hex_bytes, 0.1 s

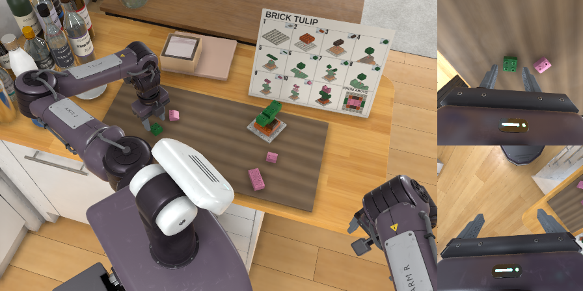R 322 852 287, 0 100 0, -56 0 83, 110. L -205 1111 803, -1 100 0, 71 0 70, 50. Base. Camera 1176, 0 84 54, 100 0 0

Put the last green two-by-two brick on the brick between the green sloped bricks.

8008008008008008000007FD80386D8097FE80A8B9800800800
